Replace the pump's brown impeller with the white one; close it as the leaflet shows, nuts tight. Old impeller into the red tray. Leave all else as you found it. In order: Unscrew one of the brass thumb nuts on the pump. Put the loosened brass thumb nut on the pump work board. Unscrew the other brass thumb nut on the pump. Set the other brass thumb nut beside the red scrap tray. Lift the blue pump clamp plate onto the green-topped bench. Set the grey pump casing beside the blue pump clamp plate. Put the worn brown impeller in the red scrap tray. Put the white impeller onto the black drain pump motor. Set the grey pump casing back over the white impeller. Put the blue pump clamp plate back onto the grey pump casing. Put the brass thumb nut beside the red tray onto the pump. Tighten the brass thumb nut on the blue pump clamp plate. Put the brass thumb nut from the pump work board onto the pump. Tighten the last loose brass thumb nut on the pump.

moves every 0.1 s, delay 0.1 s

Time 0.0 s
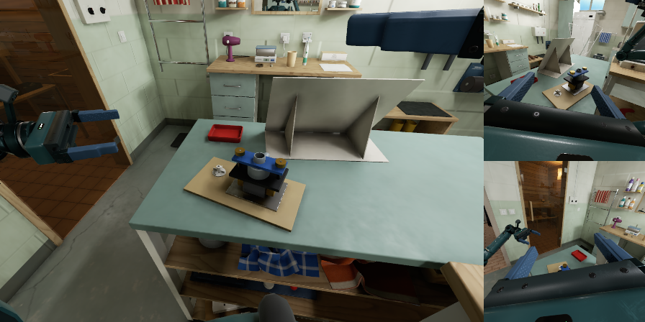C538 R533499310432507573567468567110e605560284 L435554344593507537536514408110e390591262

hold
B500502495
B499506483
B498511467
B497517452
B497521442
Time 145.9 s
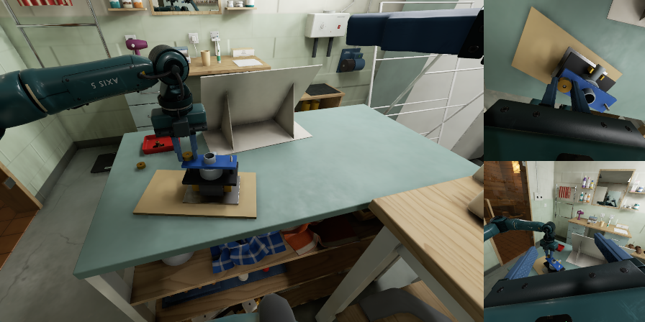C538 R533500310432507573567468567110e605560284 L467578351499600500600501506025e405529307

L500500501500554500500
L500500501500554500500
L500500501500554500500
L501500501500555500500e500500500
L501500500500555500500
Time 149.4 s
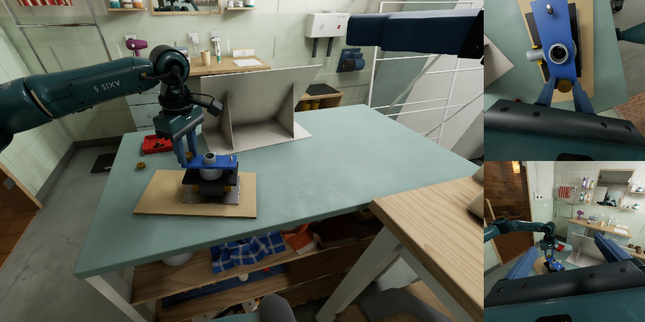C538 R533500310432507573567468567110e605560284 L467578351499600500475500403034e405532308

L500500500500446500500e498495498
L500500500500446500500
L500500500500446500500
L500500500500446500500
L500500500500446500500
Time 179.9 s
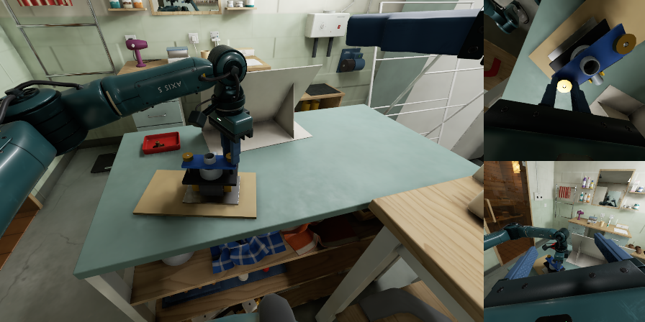C538 R533500310432507573567468567110e605560284 L494578349500600500442500581027e427535317

L500500500500468500500
L501500500500453500500e501496500
L501500500500447500500
L500500500500447499500
L500500500500446499500
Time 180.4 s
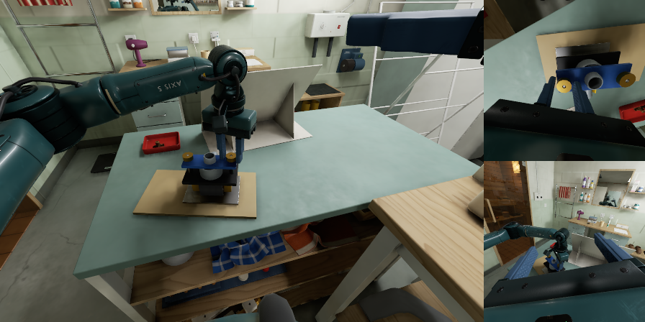C538 R533500310432507573567468567110e605560284 L494578349499600501402499519034e426534317

L500500500500445500500
L500500500500446500500
L500500500500446499500
L500500500499446499500
L500500500499446500500
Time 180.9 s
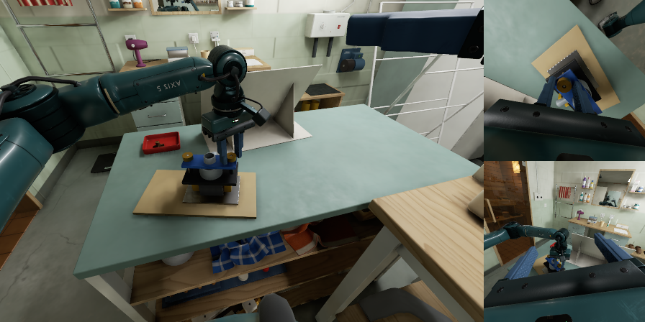C538 R533500310432507573567468567110e605560284 L494578349500600501434500425034e426534316

L500500500500446500500e501495500
L500500500500446500500
L500500500500446500500
L500500500500446500500
L500500500500446499500
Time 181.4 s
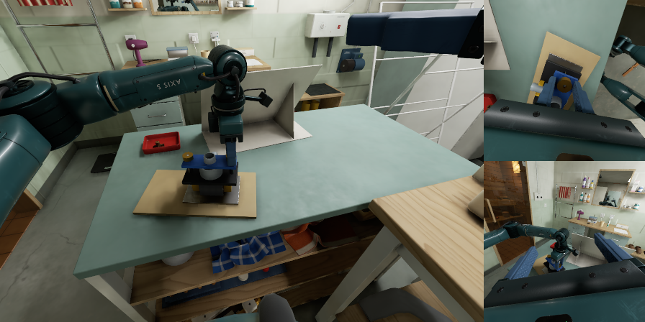C538 R533499310432507573567468567110e605560284 L494578350499600500531501405034e427532316

L500500500500445499500
L500500500500446500500
L500500500500446500500
L500500500500446500500
L500500500499447499500
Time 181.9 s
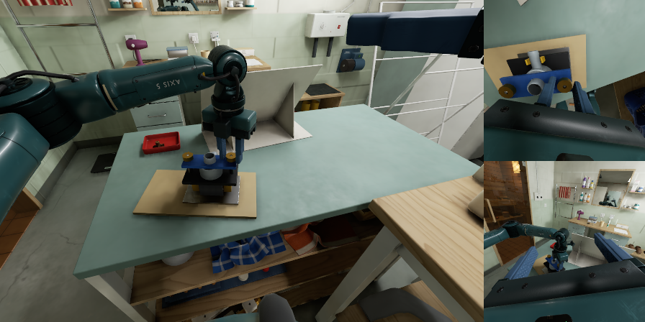C538 R533499310432507573567468567110e605560284 L494578350499600501597501478034e426531316

L500500500499446499500e499494499
L500500500500446500500
L500500500500446500500
L500500500499450500500
L500500500499469500500
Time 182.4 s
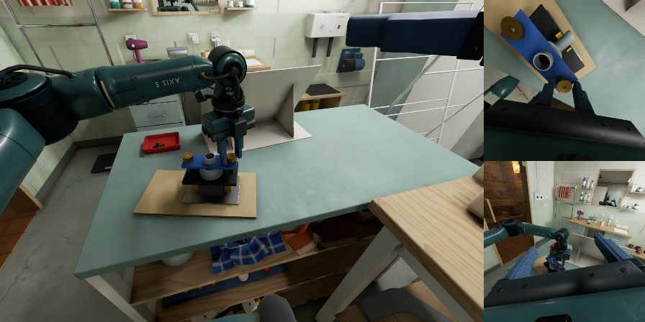C538 R533500310432507573567468567110e605560284 L494579350500600501570500572034e426529316

L500500500500489500500
hold
L500500500
L500500500500501500466
L501500499500507500500
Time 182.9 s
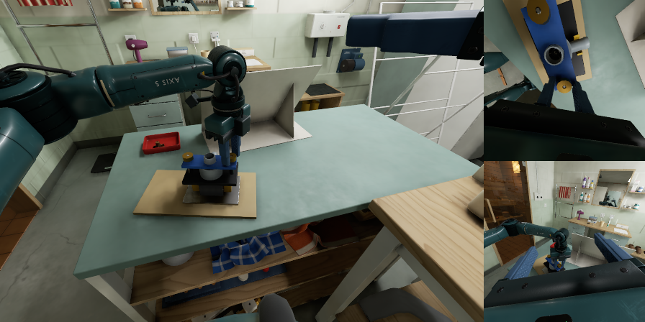C538 R533500310432507573567468567110e605560284 L494579350500600500555500583034e426529316

L501500499500516500500
L501500499500532500500
L501500499500547500500
L501500499500553500500
L501500499501555500500
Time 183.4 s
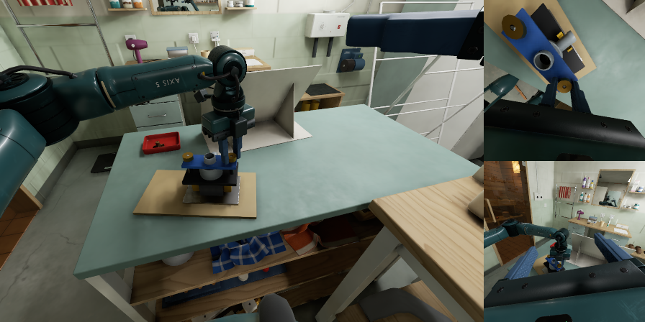C538 R533500310432507573567468567110e605560284 L494579349500600500591500541026e426530316

L501500499501555500500
L501500499500555500500
L500500499500555500500
L500500499500555500500
L500500499501555501500
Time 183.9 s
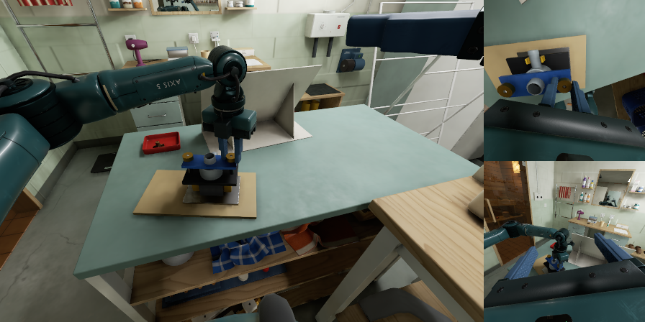C538 R533500310432507573567468567110e605560284 L494579349500600500582500443026e426532316

L500500499501555500500
L500500499500554500500
L500500500500555501500
L500500500500555501500
L500500500501554500500
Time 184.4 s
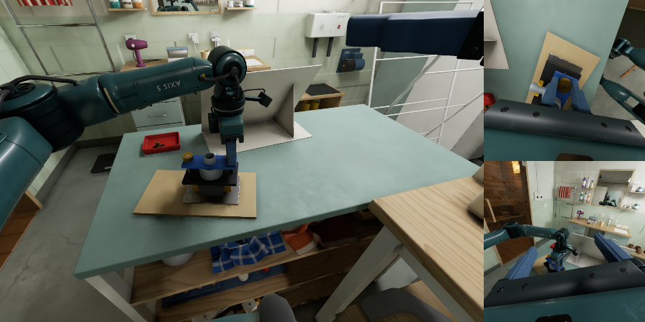C538 R533500310432507573567468567110e605560284 L494579349500600500492500400026e427533317

L500500500501554500500e500498500
L500500500501555500500
L500500500501555500500
L500500500501554500500
L500500500501554500500
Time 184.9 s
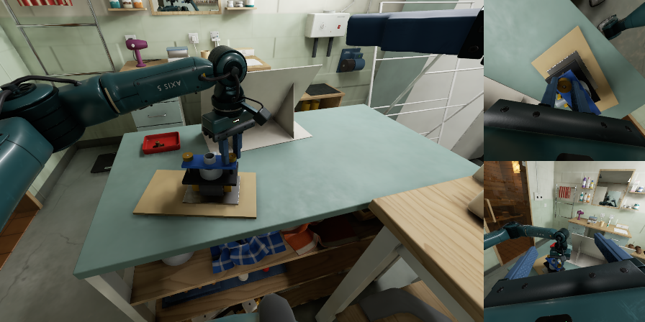C538 R533500310432507573567468567110e605560284 L494579349499600500410500456026e427534316

L500500500501554500500
L500500500500554500500
L500500500500554500500
L500500500500554500500
L500500500500551500500
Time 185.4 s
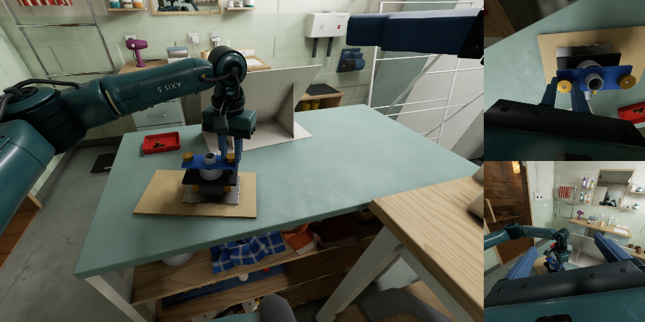C538 R533500310432507573567468567110e605560284 L494579349500600500416500555026e427535317

L500500500501531500500
L501500500501510500500
hold
hold
L500500500500494500510
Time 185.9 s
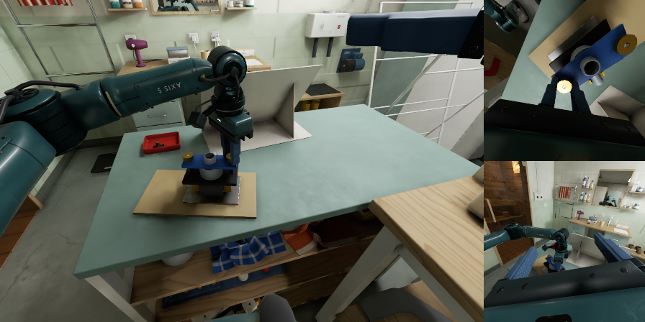C538 R533500310432507573567468567110e605560284 L494579349500600501443499582026e427535317

L500500500500484500509
L500500500500468500500
L500500500500453500500
L500500500500447500500e501494500
L500500500499446500500
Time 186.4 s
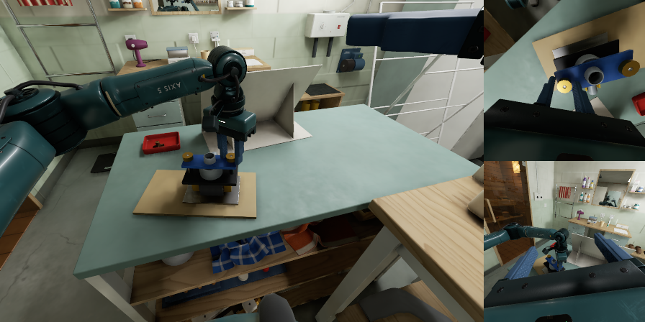C538 R533500310432507573567468567110e605560284 L494579349500600501408499538035e427534316

L500499500500446499500
L500500500500446500500
L500500500499446500500
L500500500499446499500
L500500500500446500500
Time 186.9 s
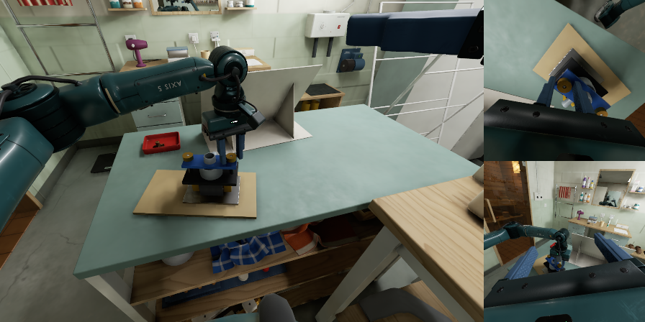C538 R533500310432507573567468567110e605560284 L494579349499600500420500440035e427533316

L500500500500446500500
L500500500500446500500
L500500500500445500500
L500500500500446500500
L500500500500446499500
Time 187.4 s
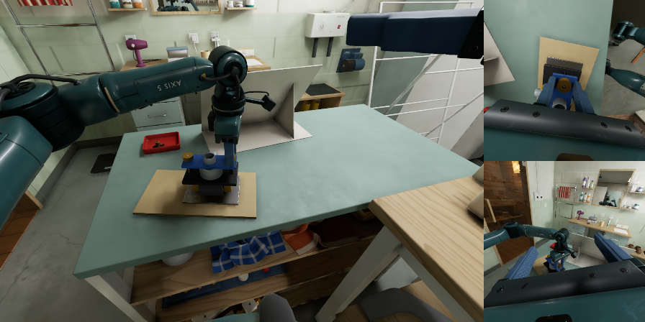C538 R533500310432507573567468567110e605560284 L494579349499600500510500401035e427533316

L500500500500446499500
L500500500500445500500
L500500500500446500500e501496500
L500500500500446500500
L500500500499446500500
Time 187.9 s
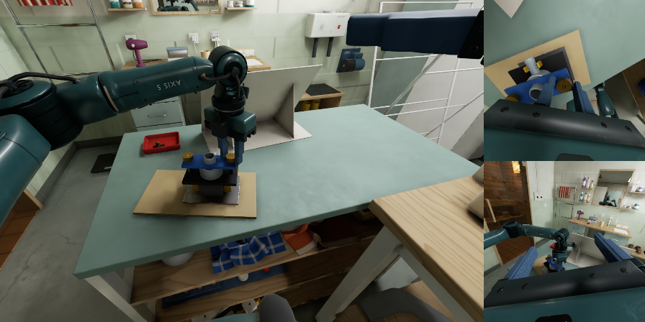C538 R533500310432507573567468567110e605560284 L494579349499600501591501458035e426531316

L500500500499446499500
L500500500500445500500
L500500500500446500500
L500500500500446500500e500494499
L500500500500449500500
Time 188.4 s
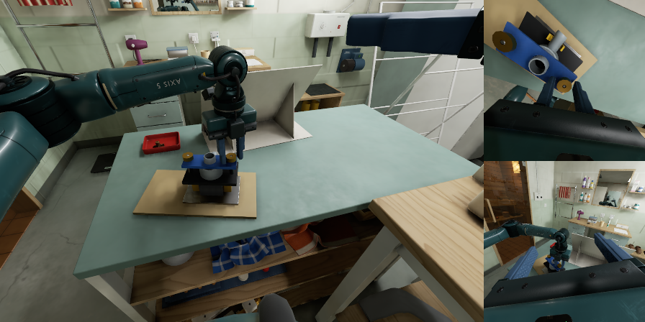C538 R533500310432507573567468567110e605560284 L494579349500600501583500556035e426530316

L500499500500468500500
hold
L500500500
hold
L500500500500501500466
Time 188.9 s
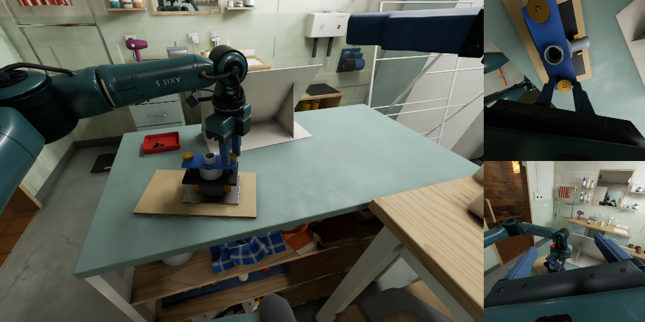C538 R533499310432507573567468567110e605560284 L494578349499600501555500583035e427529316

L500500500500507500500
L500500500500515500500
L500500500500531500500
L500501500500547500500
L500501500500553500500
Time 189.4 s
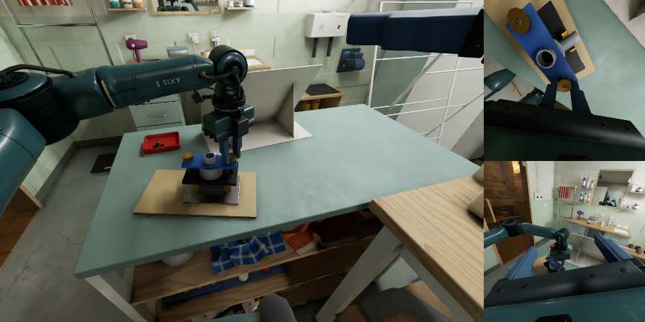C538 R533499310432507573567468567110e605560284 L494578349499600501586500550025e426530316

L500501500500555500500
L500501500500554500500
L500501500500554500500
L500501500501554500500
L501501500501554500500
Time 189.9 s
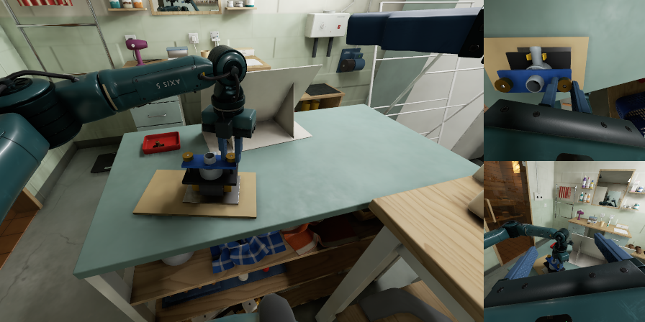C538 R533499310432507573567468567110e605560284 L494578349500600500587500451025e426532316

L501501500500554500500
L501500500500554501500
L501501500501555501500
L501501500501555500500e500498500
L501501500500554500500
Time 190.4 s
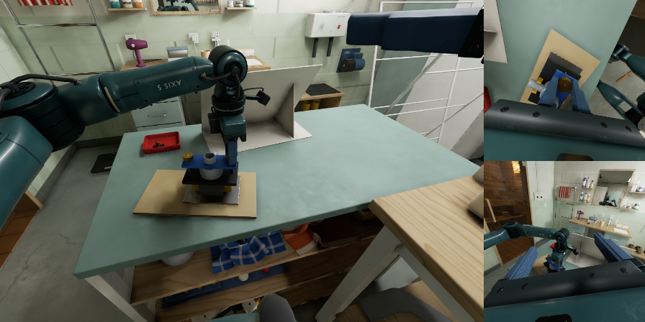C538 R533499310432507573567468567110e605560284 L494579349499600500503500400025e427532316

L501501500500554500500
L501500500500555500500
L501500500500554500500
L501500499500555500500
L501501499501555500500
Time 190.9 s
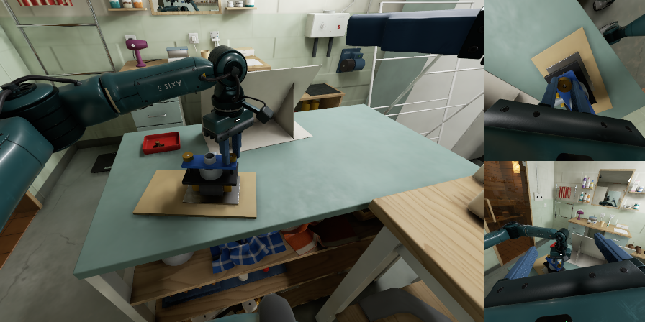C538 R533500310432507573567468567110e605560284 L494579350499600500415500447025e427533316

L501501499500554500500
L501501499500554500500
L500501499500555500500
L500500499500555500500
L500501499500554500500
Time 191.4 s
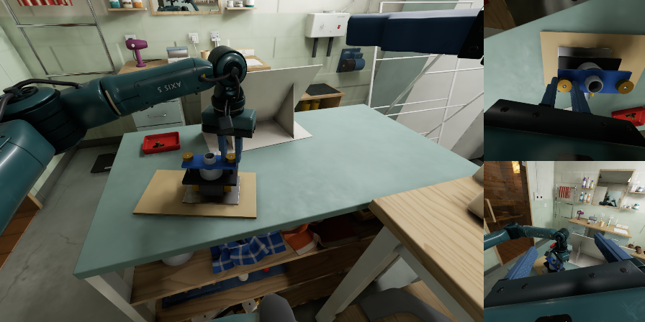C538 R533500310432507573567468567110e605560284 L494579349500600500411500546025e427535316

L500501499500550500500
L500500499500532501500
hold
hold
L500500500500500500500
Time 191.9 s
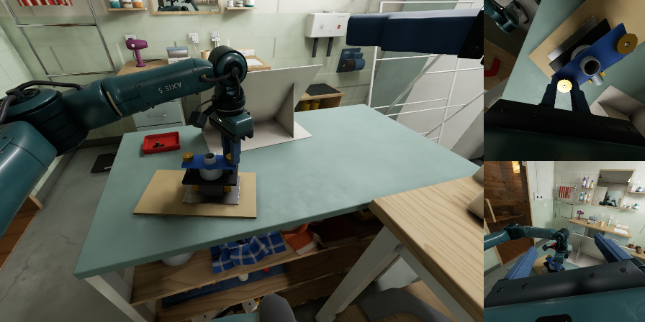C538 R533500310432507573567468567110e605560284 L494579349500600500443500582025e427535317

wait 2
L500500500500493500510
L500500499500483500509
L500500499500466500500
L499500500500451500500
L499500501500444500500e498496499
